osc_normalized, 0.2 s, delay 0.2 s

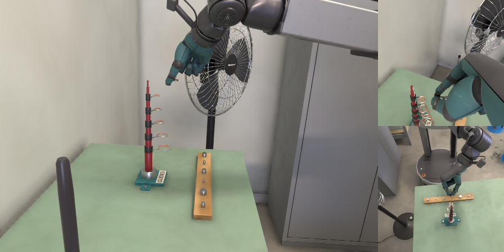R 791 216 271, 49 11 -87, 21 -98 0, 0, tips 15 39 122, 16 59 122, 7 33 70, -8 29 65, -17 31 57. Camera 561 912 404, 24 -92 -32, -96 -26 3

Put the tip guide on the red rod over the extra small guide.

[0.052, 0.009, 0.021, 0.000, 0.000, 0.000, 1.00, 0.000, 0.000, 0.000, 0.000, 0.000, 0.000, 0.000, 0.000, 0.000, 0.000, 0.000, 0.000, 0.000, 0.000, 0.000]
